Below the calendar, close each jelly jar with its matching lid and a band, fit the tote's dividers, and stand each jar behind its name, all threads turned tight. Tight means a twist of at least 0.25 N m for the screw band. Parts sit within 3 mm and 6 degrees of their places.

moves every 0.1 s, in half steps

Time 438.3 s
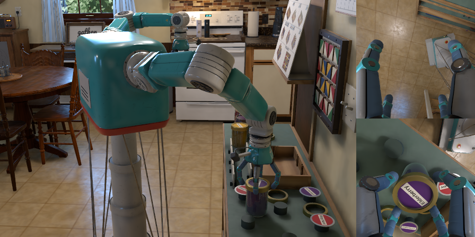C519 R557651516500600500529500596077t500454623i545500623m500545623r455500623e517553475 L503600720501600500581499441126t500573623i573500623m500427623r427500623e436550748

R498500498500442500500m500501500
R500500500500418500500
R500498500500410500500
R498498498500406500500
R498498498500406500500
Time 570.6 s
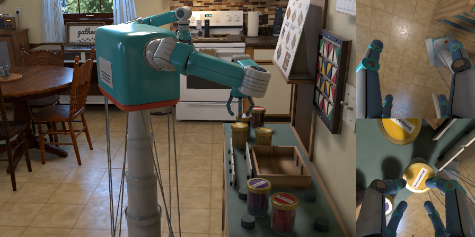C519 R562639646501600501400501508048t500470623i531500623m500531623r469500623e562586576 L508597780500600499583499444126t500573623i573500623m500427623r427500623e443563808

R446520394498430502500t500504500i496500500m500495500r504500500
R444528398498432502500
R446536408500436500500t500499501i501500501m500500501r499500501
R450540424500444500500t500507498i489500497m500489496r511500497
R458544442500454500500t500501500i499500500m500499500r501500500
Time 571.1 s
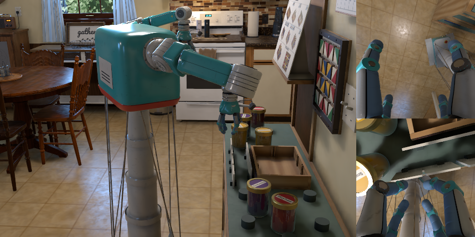C519 R548648621500600500413500451033t500476622i523500622m500522622r477500622e549579551 L508597780501600500583499444126t500573623i573500623m500427623r427500623e443563808

R468542460500464500500i500500501m500501501
R478534474500474500500t500497501m500505502
R486524486500484500500
R492510494
hold
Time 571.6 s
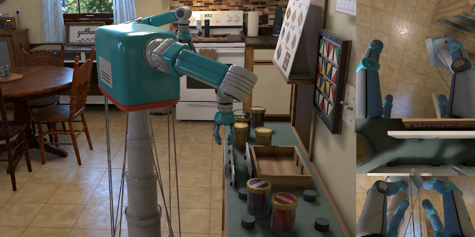C519 R543656616500600500422500437038t500474623i526500623m500525623r475500623e545580547 L508597780501600500583499444126t500573623i573500623m500427623r427500623e443563808

R500498500
hold
R504498500
R518500502
R530504502
R532508502
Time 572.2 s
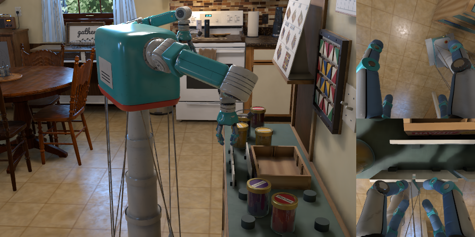C519 R547656616500600500422500437038t500474623i526500623m500526623r475500623e545580547 L508597780501600500583499444126t500573623i573500623m500427623r427500623e443563808

R526514502t500505500i495500500m500495500r504500500
R514522502
R504528500e504514510
R498524500t500503499i495500498m500495498r504500499
R498514500500500500500t500501500i499500500m500499500r501500500
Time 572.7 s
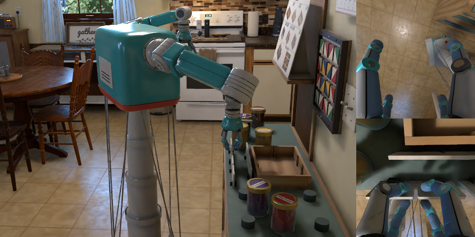C519 R551663617500600500422500437028t500479623i521500623m500521623r478500623e546583549 L508597780501600500583499444126t500573623i573500623m500427623r427500623e443563808

hold
Rr500500501
Rt500501500i499500500m500499500
Rt500505500i495500500m500495500r504500500
Rr505500500
Rt500505500i495500500m500495500r505500500
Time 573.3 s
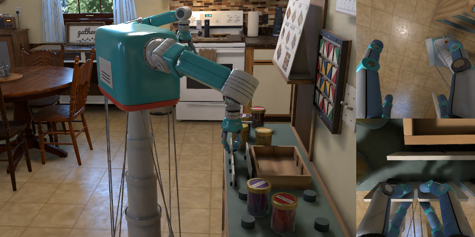C519 R551663617500600500422500437021t500483623i518500623m500518623r481500623e546584549 L508597780501600500583499444126t500573623i573500623m500427623r427500623e443563808

Rt500505500i495500500m500495500r505500500
Rt500505500i495500500m500495500r505500500
Rt500505500i495500500m500495500r505500500
Rt500505500i494500500m500494500r505500500
Rt500501500i494500500m500496500r506500500
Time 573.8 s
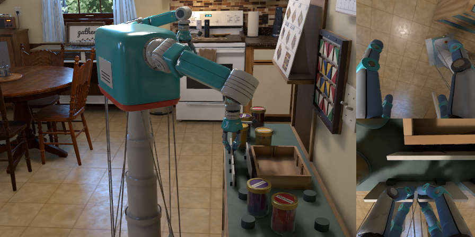C519 R551663617500600500422500437009t500489623i512500624m500512624r487500624e546584549 L508597780501600500583499444126t500573623i573500623m500427623r427500623e443563808

Rt500499500i496500500m500499500r501500500
Rt500506496i492500495m500491494r508500495
Rt500513493i483500489m500482489r517500489
Rt500518489i476500482m500475482r524500483
Rm500476484r522500485
Ri478500484
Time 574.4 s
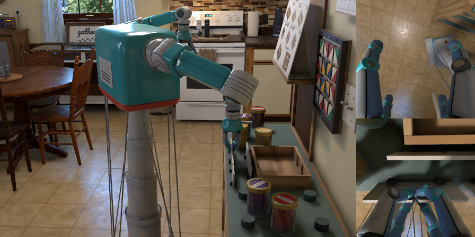C519 R551663617500600500422500437004t500492622i508500623m500509623r490500622e546584549 L508597780501600500583499444126t500573623i573500623m500427623r427500623e443563808

Rt500515491
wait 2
R500486500
R500468498
R502446496500514500500
R506430490500532498500
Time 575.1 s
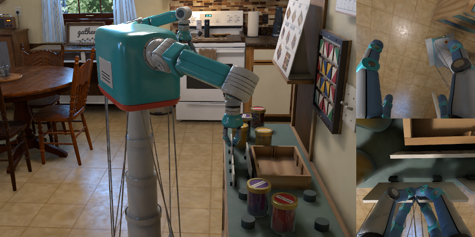C519 R551657616500600500420500440004t500492622i508500623m500509623r490500622e546580548 L508597780501600500583499444126t500573623i573500623m500427623r427500623e443563808

R516426478500546498500
R528432464500556498500
R546448444500566498500
R564466426500576498500
R574482414502580496500
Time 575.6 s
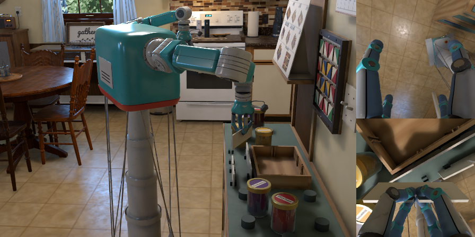C519 R562642604502600500400502493004t500492622i508500623m500509623r490500622e539563540 L508597780501600500583499444126t500573623i573500623m500427623r427500623e443563808

R578492408502582496500
R578498408502580496500
R576506410504576496500
R566512422504568496500
R554514434502556496500
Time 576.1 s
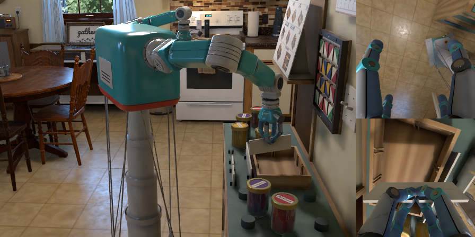C519 R582643580505600500421504561004t500492622i508500623m500509623r490500622e532555536 L508597780501600500583499444126t500573623i573500623m500427623r427500623e443563808

R538514454502540498500
R524516472500526498500
R512512484500512498500
hold
hold
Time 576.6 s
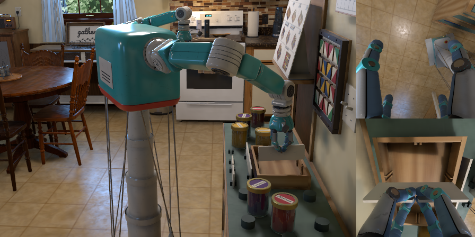C519 R589647572507600500436505577004t500492622i508500623m500509623r490500622e533558537 L508597780501600500583499444126t500573623i573500623m500427623r427500623e443563808

hold
hold
hold
R500496502
R500496502500502500500
hold
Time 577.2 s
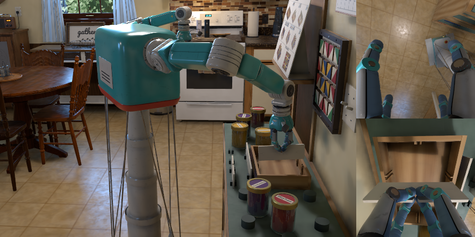C519 R589647573507600499437505577004t500492622i508500623m500509623r490500622e533558537 L508597780501600500583499444126t500573623i573500623m500427623r427500623e443563808

R498498500500500500500
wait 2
R498500496500498500500
R498504496
R498508496
R498508498500500502500
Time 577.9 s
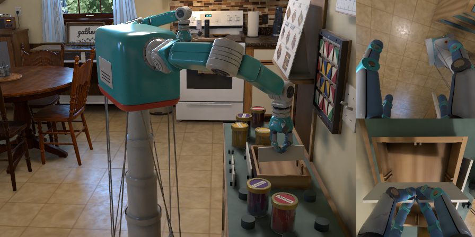C519 R588648572507600499436505577004t500492622i508500623m500509623r490500622e533558537 L508597780501600500583499444126t500573623i573500623m500427623r427500623e443563808

R498508500
R500508500
R498508500t500515490i478499484m500478485r521499487
R496506500
R494504500
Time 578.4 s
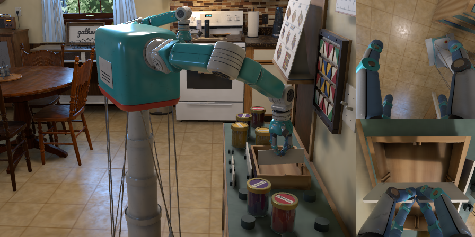C519 R588651572506600499436504577004t500492622i508500623m500509623r490500622e534560537 L508597780501600500583499444126t500573623i573500623m500427623r427500623e443563808

R496504500500500502500
R498504500500500504500
R500504500500500506500
R502504498502500508500
R502506498502500506500
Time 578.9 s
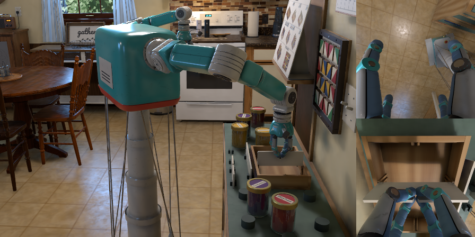C519 R588652572501600500436501577004t500492622i508500623m500509623r490500622e535562537 L508597780501600500583499444126t500573623i573500623m500427623r427500623e443563808

R500508500500500504500e512506508
R500508500
R500508500
R500508498
R500508498
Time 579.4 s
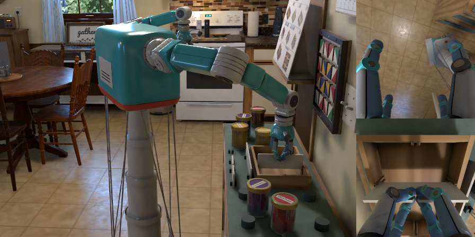C519 R589655572499600500436500577004t500492622i508500623m500509623r490500622e537564538 L508597780501600500583499444126t500573623i573500623m500427623r427500623e443563808

R500508500
R498508500
R498508500
R500510500
R500510500
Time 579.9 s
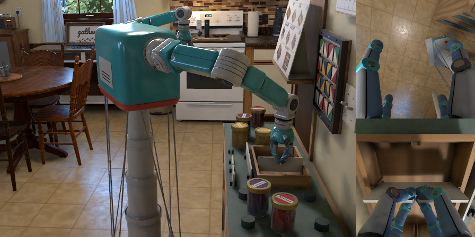C519 R589658572499600500436500577004t500492622i508500623m500509623r490500622e537566539 L508597780501600500583499444126t500573623i573500623m500427623r427500623e443563808

R498508500
R498508498
R500508498
R500508500
R498508500
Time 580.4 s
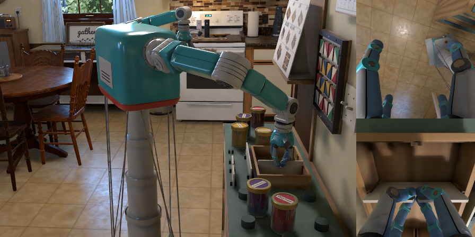C519 R589661572500600500436500577004t500492622i508500623m500509623r490500622e538568539 L508597780501600500583499444126t500573623i573500623m500427623r427500623e443563808

R498506500
R500498500
hold
Ri477499483r521499486
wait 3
R498498498
R498498492
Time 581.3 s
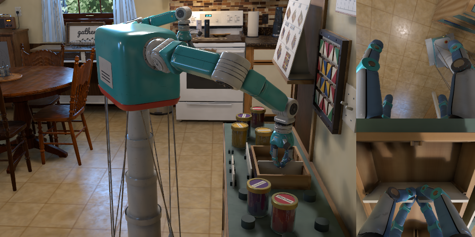C519 R589662572500600500436500577004t500492622i508500622m500509623r490500622e538568539 L508597780501600500583499444126t500573623i573500623m500427623r427500623e443563808

R498496484
R498496478
R498496480
R498496486
hold
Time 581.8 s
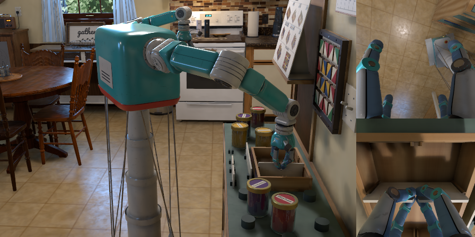C519 R588662568500600500436500577004t500492622i508500622m500510623r490500622e537567538 L508597780501600500583499444126t500573623i573500623m500427623r427500623e443563808

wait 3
Rt500511493i482499488m500483489r516499490
Rt500504498i494500497m500494497r506500497
Rt500499500i501500500m500501500r499500500
Rt500498500i502500500m500502500r498500500
Rt500497500i503500500m500503500r497500500
Rt500496500i504500500m500504500r496500500
Rt500488500i513500500m500511500r488500500
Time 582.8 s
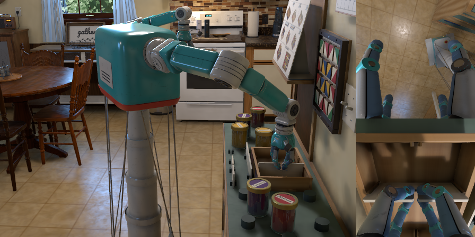C519 R588662568500600500436500577013t500487623i513500623m500514623r486500623e537567538 L508597780501600500583499444126t500573623i573500623m500427623r427500623e443563808

R498498500m500513499r487500499
Ri509500500m500508500r492500500
Rr497500500
R500496500
R498482500m500499500
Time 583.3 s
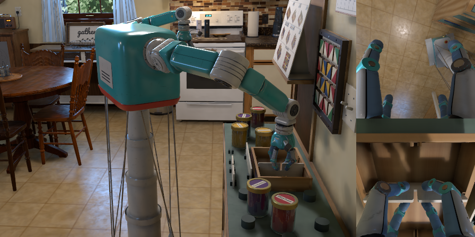C519 R588661568499600500436500577033t500477623i523500623m500523623r477500623e537567538 L508597780501600500583499444126t500573623i573500623m500427623r427500623e443563808

R498468500500498500500
R490456500500482500500
R480450502500464500500t500497500i503500500m500503500r498500500
R458456504500446500500
R438470506502434500500
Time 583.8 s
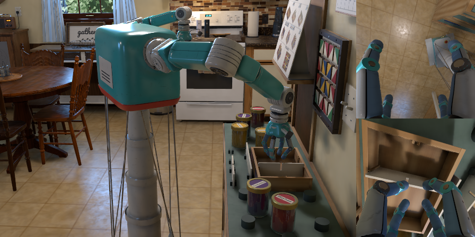C519 R582650569500600500415500553037t500475623i525500623m500525623r475500623e533558536 L508597780500600500583499444126t500573623i573500623m500427623r427500623e443563808

R418484506502424500500
R404494508500418500500
R398504508500418500500
R400512508500420500500
R408516508500424500500
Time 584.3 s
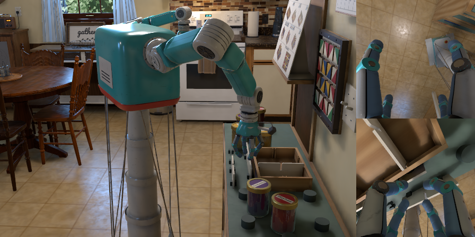C519 R556651571500600499402500480038t500474623i526500623m500526623r475500623e524545535 L508597780501600500583499444126t500573623i573500623m500427623r427500623e443563808

R418518508502430500500
R432516506502442500500
R444514504500454500500
R460510502500468500500
R474506502500480500500
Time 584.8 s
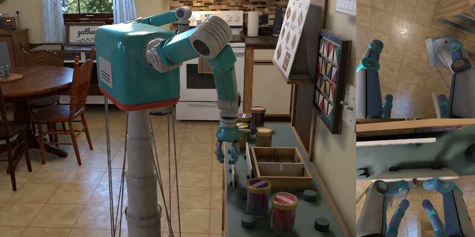C519 R541655573500600500421500439038t500474623i526500623m500526623r475500623e523543534 L508597780501600500583499444126t500573623i573500623m500427623r427500623e443563808

R486502502500490500500
hold
hold
hold
R516500496
R530502496
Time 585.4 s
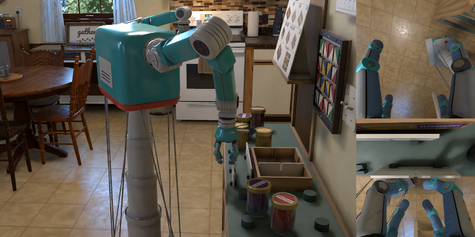C519 R541656573500600500423500437038t500474623i526500623m500526623r475500623e523543534 L508597780501600500583499444126t500573623i573500623m500427623r427500623e443563808

R530506496
R524512496t500503500i496500500m500496500r503500500
R514520498t500504500i495500500m500495500r504500500
R504526498
R498524498t500501500i497500499m500497499
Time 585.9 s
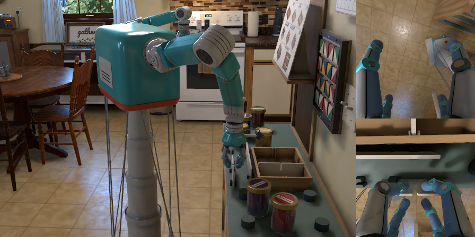C519 R546661572500600500423500437031t500478623i522500623m500522623r478500623e525550533 L508597780501600500583499444126t500573623i573500623m500427623r427500623e443563808

R498516500t500506498i490500496m500490496r510500496
R500506500t500501500i497500499m500497499r503500499
Rt500506498i492500497m500492497r508500497
Rt500497501i504500502m500504502r496500502
Rt500502500i497500500m500498500r502500500
Rt500500502i502500503m500502503r498500503
Rt500503501i498500501m500498501r502500501
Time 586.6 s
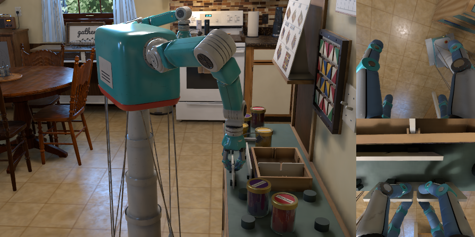C519 R546663572500600500423500437022t500482623i517500623m500517623r483500623e525552533 L508597780501600500583499444126t500573623i573500623m500427623r427500623e443563808

Rt500503501i498500501m500498501r502500501
Rt500505500i496500500m500496500r504500500
Rt500505500i496500500m500496500r504500500
Rt500505500i495500500m500496500r504500500
Rt500505500i495500500m500495500r504500500
Rt500505500i495500500m500495500r505500500
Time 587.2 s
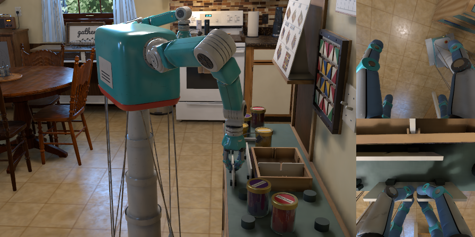C519 R546663572500600500423500437010t500488623i512500623m500512623r488500623e525552533 L508597780501600500583499444126t500573623i573500623m500427623r427500623e443563808

Rt500501499i498500499m500498499r502500499
Rt500507496i489500494m500489494r511500494
Rt500513491i481500487m500481487r519500487
Rt500516490i477500484m500477484r523500485
Rr521500486
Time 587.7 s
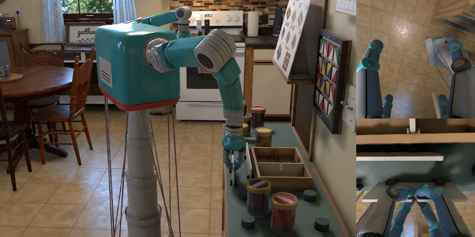C519 R546663572500600500423500437005t500491622i509500622m500509622r490500622e525552533 L508597780501600500583499444126t500573623i573500623m500427623r427500623e443563808

Rm500479486
hold
hold
R498482500
R500462500500502500500
R510444500500516500500
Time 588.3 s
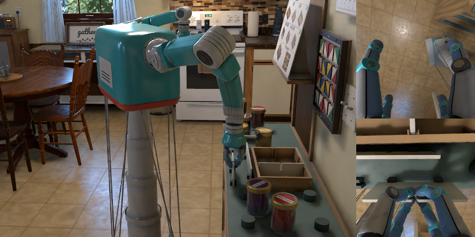C519 R546660572500600500422500437005t500491622i509500622m500509622r491500622e524548534 L508597780501600500583499444126t500573623i573500623m500427623r427500623e443563808

R522432502500532498500
R536426508500548498500
R550428514500560498500
R562442522500570498500
R572460530502574498500
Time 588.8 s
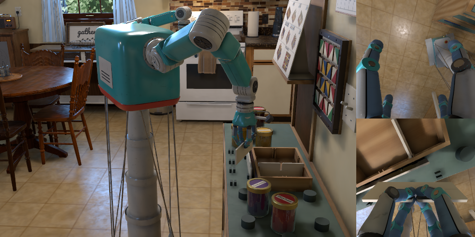C519 R558642575502600499402502481005t500491622i509500622m500509622r491500622e522539536 L507597780501600500583499444126t500573623i573500623m500427623r427500623e443563808

R578480534502578496500
R582494536502580496500
R582508536504580496500
R578520534504576496500e552572516
R564524528502566496500
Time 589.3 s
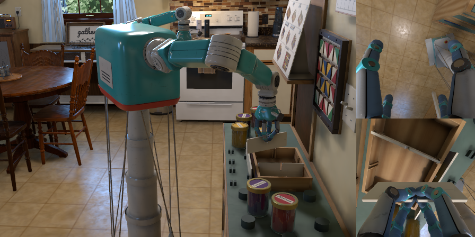C519 R580642585505600500415504552005t500491622i509500622m500509622r491500622e533556537 L508597780501600500583499444126t500573623i573500623m500427623r427500623e443563808

R552520524502552496500
R538516518502538498500
R524510510502526498500
R512502506502514498500
R504498502500504498500
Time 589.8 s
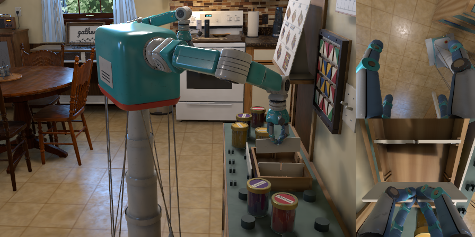C519 R590646589507600500436504577005t500491622i509500622m500509622r491500622e540565541 L508597780501600500583499444126t500573623i573500623m500427623r427500623e443563808

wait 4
R498498498
hold
R498498498
hold
hold
hold
R498500500
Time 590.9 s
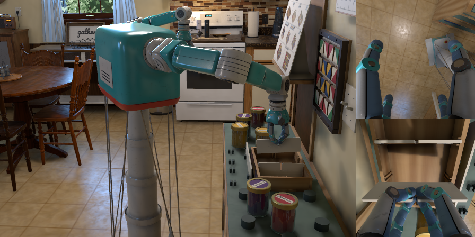C519 R590647589507600499436505577005t500491622i509500622m500509622r491500622e540565541 L508597780501600500583499444126t500573623i573500623m500427623r427500623e443563808

R498506500
R498510502500498502500
R498510502
R500508500
R498508498
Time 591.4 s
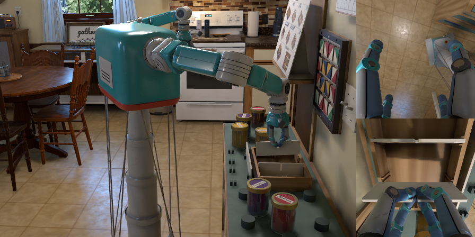C519 R590650589506600499435505576005t500491622i509500622m500509622r491500622e540567541 L508597780501600500583499444126t500573623i573500623m500427623r427500623e443563808

R498506500
R496504500
R496504500
R496504500500500504500
R498504500500500508500
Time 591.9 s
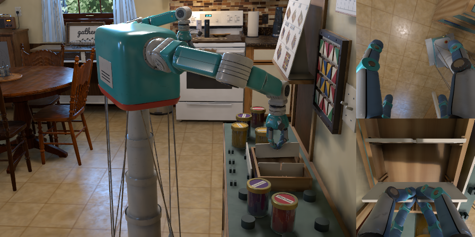C519 R589652589504600499435503576005t500491622i509500622m500509622r491500622e541569541 L508597780501600500583499444126t500573623i573500623m500427623r427500623e443563808

R502504500502500508500
R502506498502500506500
R500506498500500504500
R500508500
R500508500
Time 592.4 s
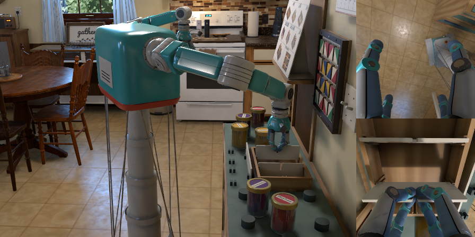C519 R590654589500600500435500576005t500491622i509500622m500509622r491500622e542571543 L508597780501600500583499444126t500573623i573500623m500427623r427500623e443563808

R500508500
R500508500
R500508500
R500508498
R498508498
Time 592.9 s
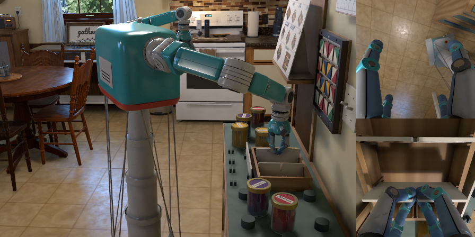C519 R590657589500600500435500576005t500491622i509500622m500509622r491500622e542573543 L508597780501600500583499444126t500573623i573500623m500427623r427500623e443563808

R498508500
R498510500
R500510498
R500508498
R498508500
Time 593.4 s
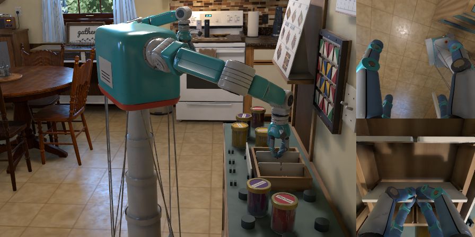C519 R590660589500600500435500576005t500491622i509500622m500509622r491500622e543575544 L508597780501600500583499444126t500573623i573500623m500427623r427500623e443563808

R498508500
R500508500
R500506500
R498502500
R498498500
hold
